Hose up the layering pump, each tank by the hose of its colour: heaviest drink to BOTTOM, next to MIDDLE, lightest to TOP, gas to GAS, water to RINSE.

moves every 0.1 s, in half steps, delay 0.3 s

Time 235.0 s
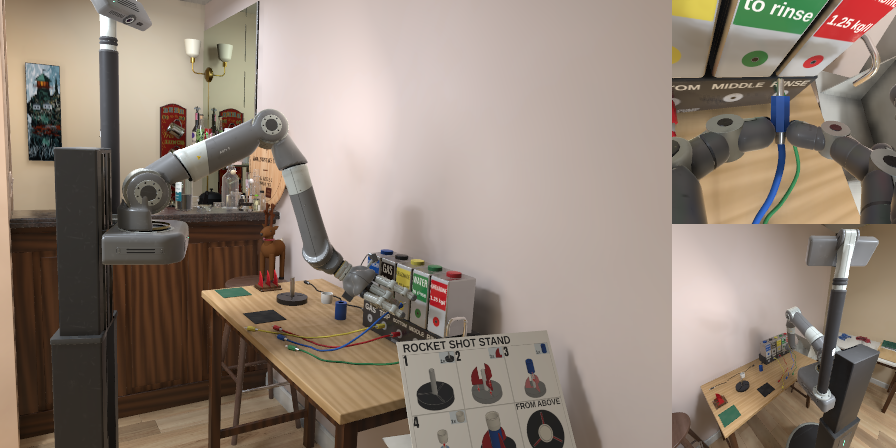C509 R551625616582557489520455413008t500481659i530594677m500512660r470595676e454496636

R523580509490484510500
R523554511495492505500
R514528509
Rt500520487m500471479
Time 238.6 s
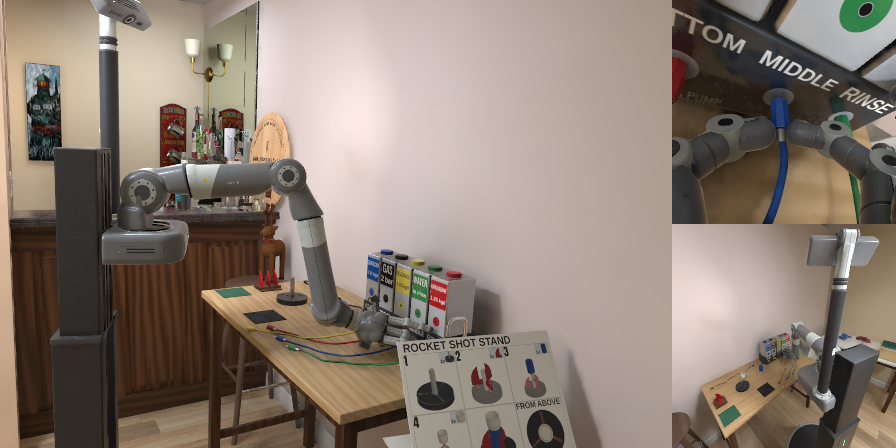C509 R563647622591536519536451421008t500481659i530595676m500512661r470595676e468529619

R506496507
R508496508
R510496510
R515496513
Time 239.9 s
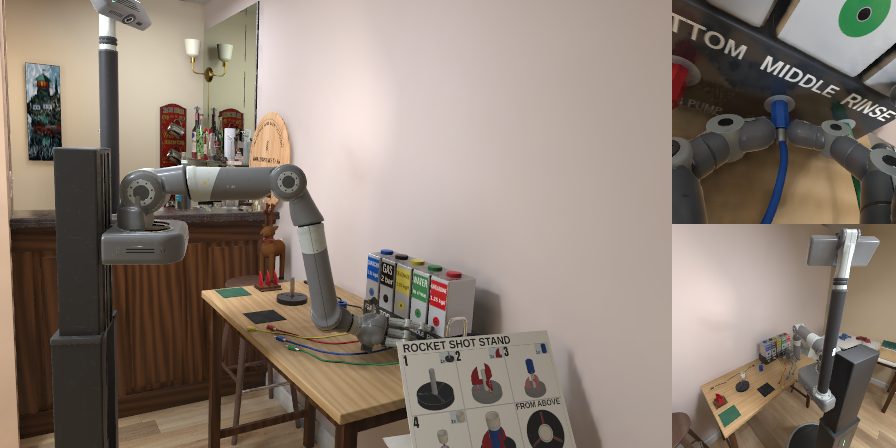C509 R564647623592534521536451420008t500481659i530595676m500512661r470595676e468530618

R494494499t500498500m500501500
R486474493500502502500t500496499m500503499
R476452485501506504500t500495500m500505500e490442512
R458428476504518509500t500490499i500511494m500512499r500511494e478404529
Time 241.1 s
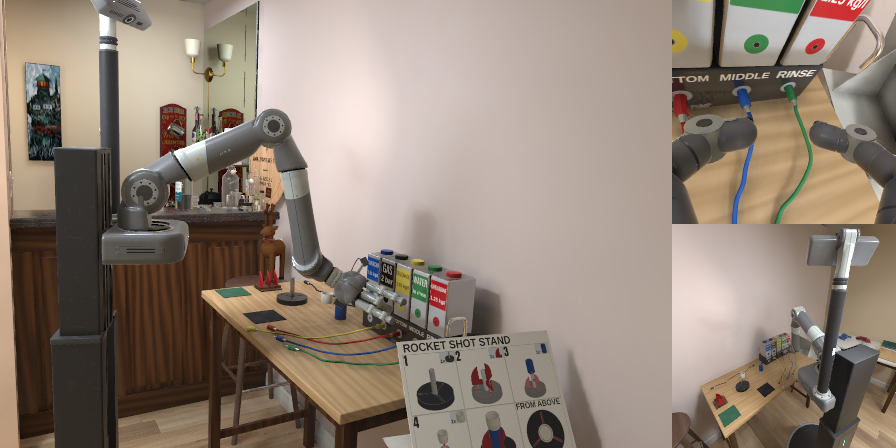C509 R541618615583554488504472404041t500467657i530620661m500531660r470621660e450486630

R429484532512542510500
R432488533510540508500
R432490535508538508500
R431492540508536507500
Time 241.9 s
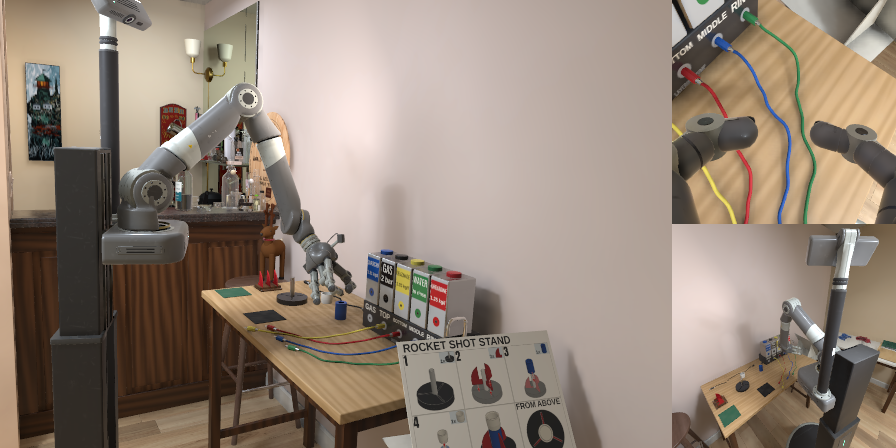C509 R512610625559569458451489414040t500467658i530625657m500531660r470625657e429473650

R409500561506542507500
R420500554506536507500
R438502542506528507500
R464502524503516503500
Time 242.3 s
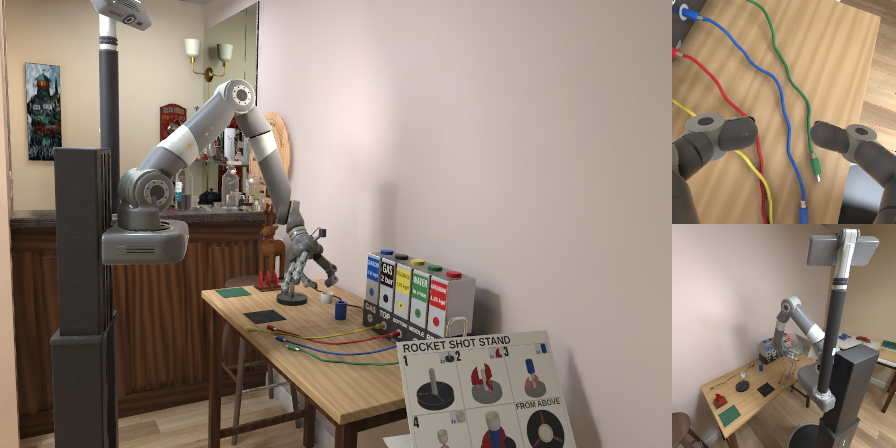C509 R491609638540575447425493434040t500467658i530625657m500531660r470625657e421470654

hold
R498502500498502502500
hold
hold
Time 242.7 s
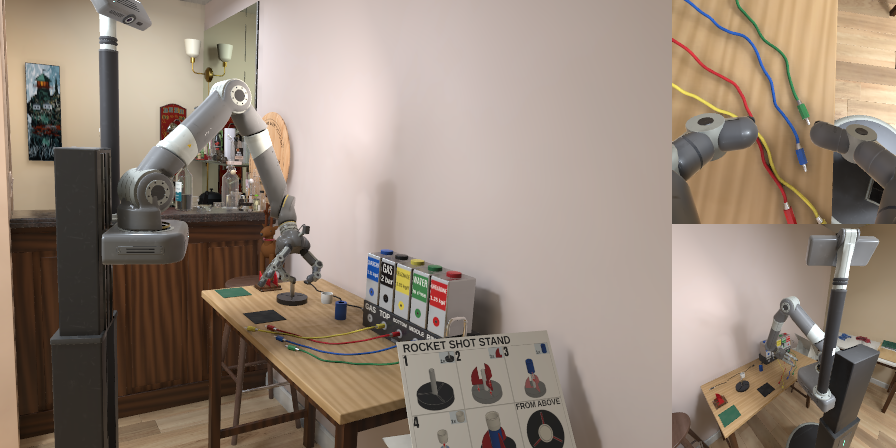C509 R479609645529577444416493447040t500467658i530625657m500531660r470625657e419470656

hold
hold
hold
R502500498
hold
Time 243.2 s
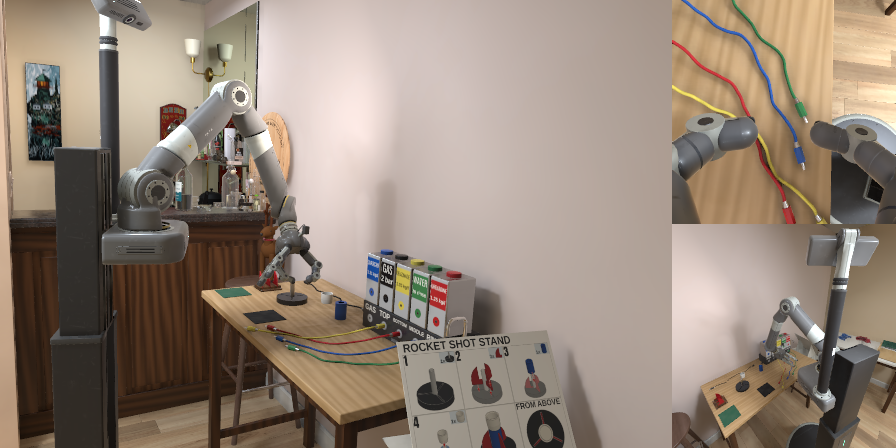C509 R479609645528577443415491447040t500467658i530625657m500531660r470625657e420470656

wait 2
B502500504
B511500515
B524501529
R501502506 B535501538
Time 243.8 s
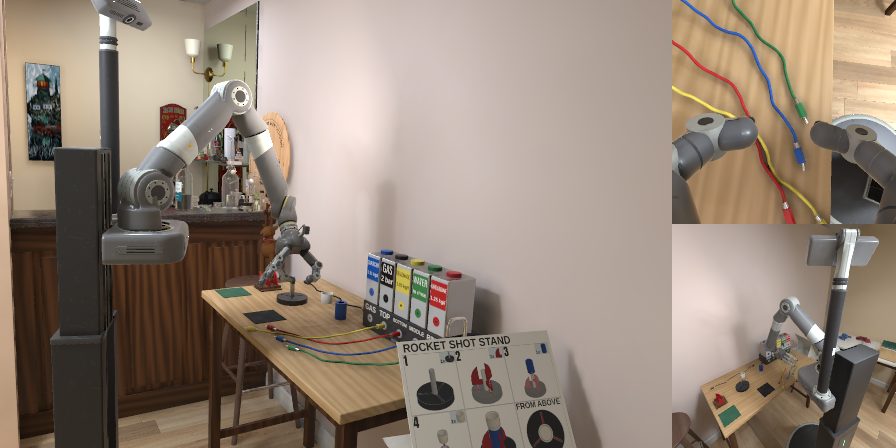C509 R479609645528577443416491447040t500467658i530625657m500531660r470625657e420470656

B544501545
B550501554
B552502560
B551502561
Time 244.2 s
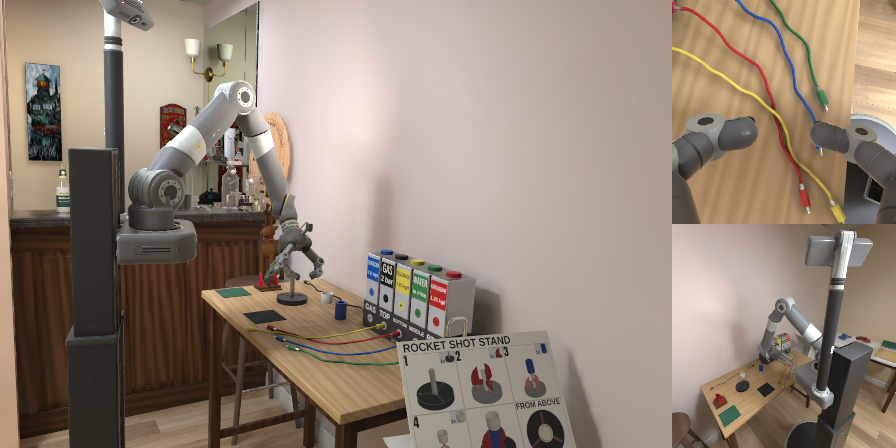C509 R484609663535577447423492437040t500467658i530625657m500531660r470625657e425470668

B546501555
B538501545
B527500534
B514499518
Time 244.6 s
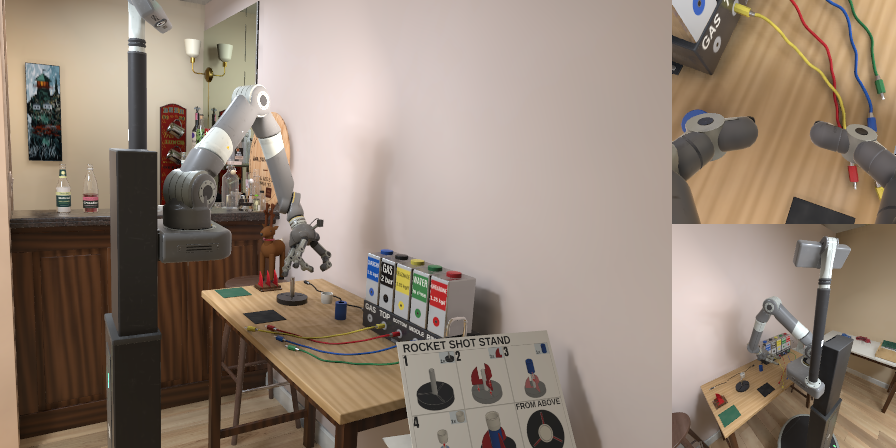C509 R492609694544577454436491424040t500467658i530625657m500531660r470625657e433470687

hold
R501498494
hold
hold
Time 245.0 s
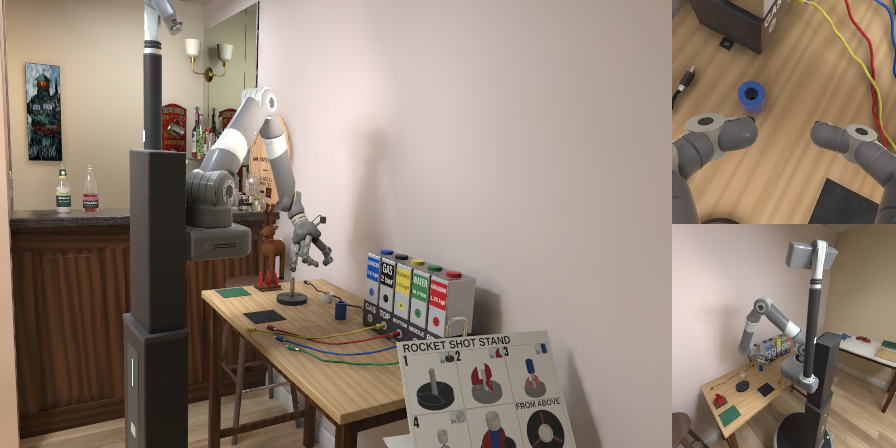C509 R494609707548577458442491419040t500467658i530625657m500531660r470625657e435470694

R500500502
hold
hold
hold
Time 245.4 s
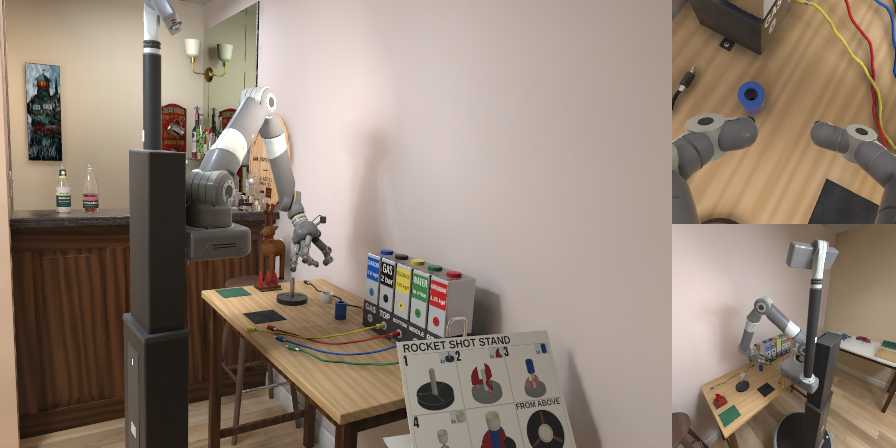C509 R494609707548577458442491419040t500467658i530625657m500531660r470625657e435470694

hold
hold
R519502508504512503500 B500500500
R540506516505524507500
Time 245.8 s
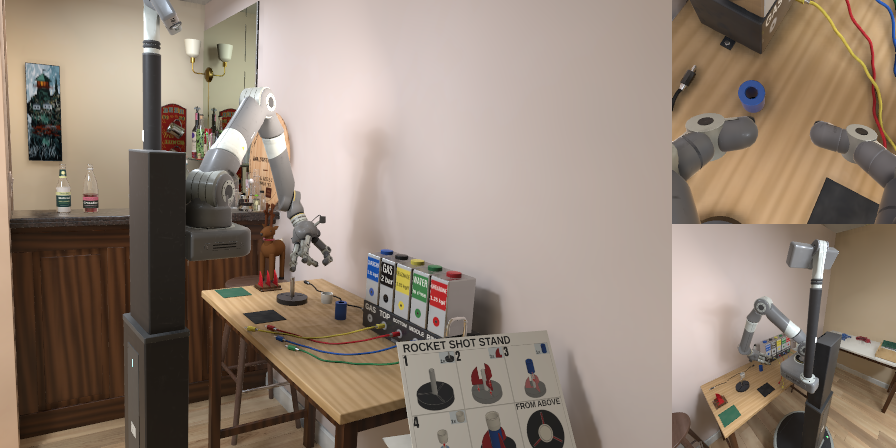C509 R494609707548577458443491419040t500467658i530625657m500531660r470625657e435470694

R561512524506534509500
R572514530510542510500
R568514529512542510500e598546486
R560516526511536508500e613546464
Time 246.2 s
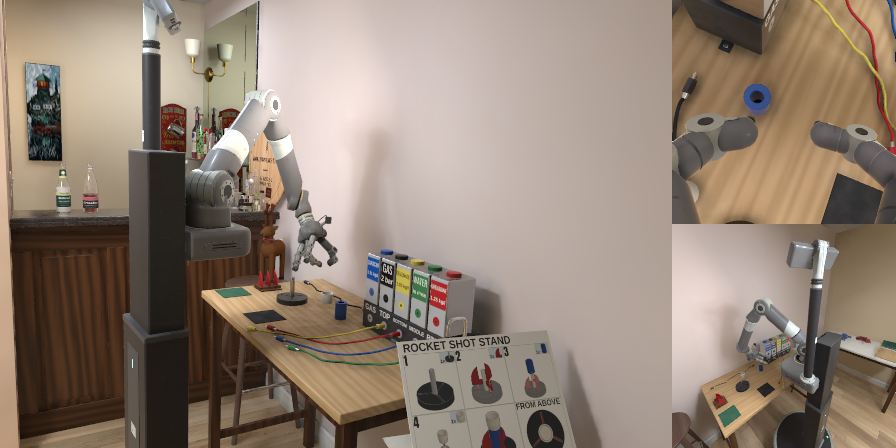C509 R501610710537580454430491429040t500467658i530625657m500531660r470625657e443475695

R561516522511532506500e610552455
R564520526511534506500e609566451
R575530532513540505500e613590452
R581550533513538505500e603612458
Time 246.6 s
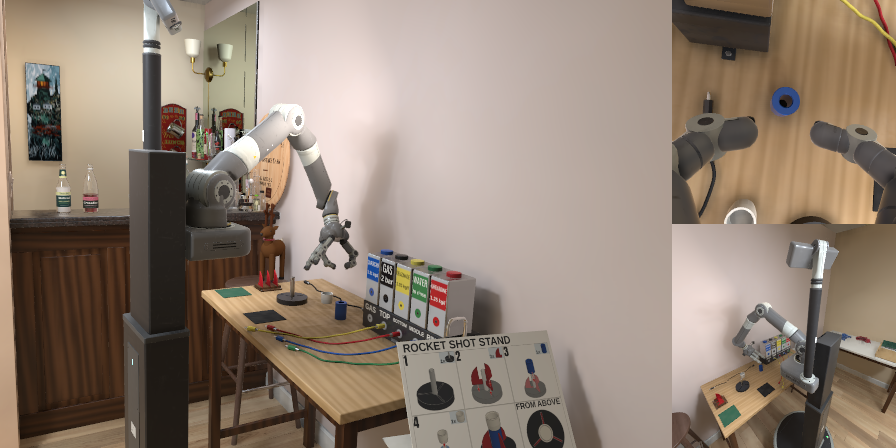C509 R513613716520585452415491449040t500467658i530625657m500531660r470625657e459483692

R572574530510524502500e575620481
R552586524506512499500e542612504
R529582520e526594505
R516570511e518574499
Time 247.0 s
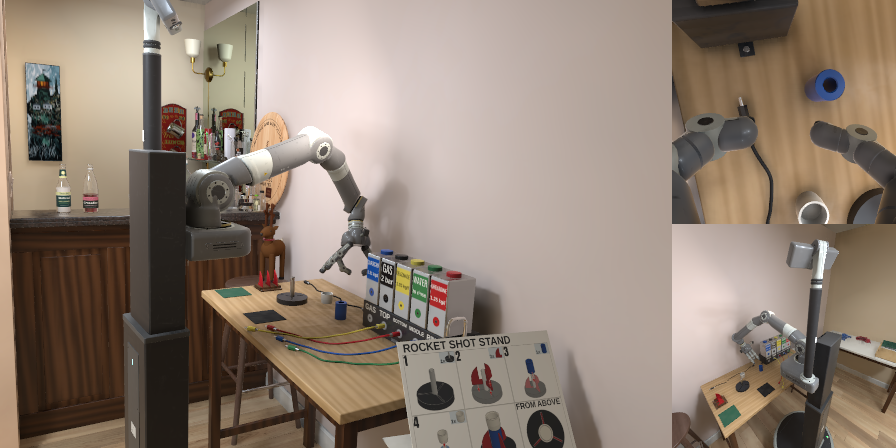C509 R531624724502590456404490474040t500467658i530625657m500531660r470625657e487509682

R507552503e516552493
R500502502500500500500
R500502502
hold
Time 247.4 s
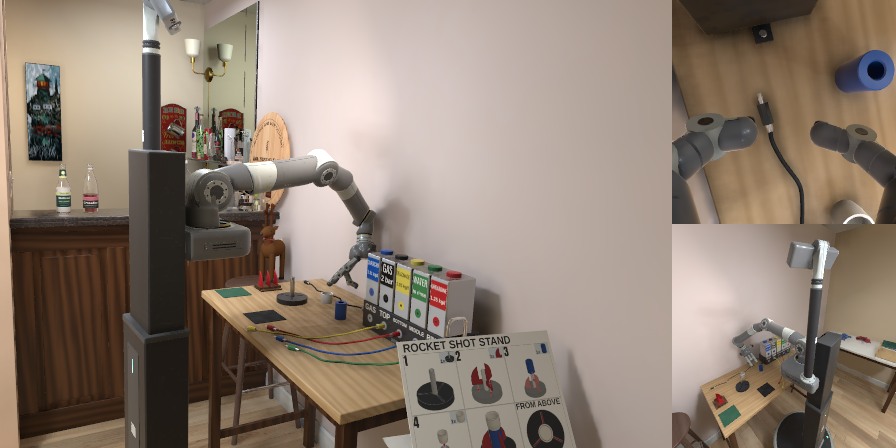C509 R534634726501590457403490477040t500467658i530625657m500531660r470625657e489521683

hold
hold
R502512502514500501500e518490467
R503522505527502499500e534486437
R504532501521502498500e530506449
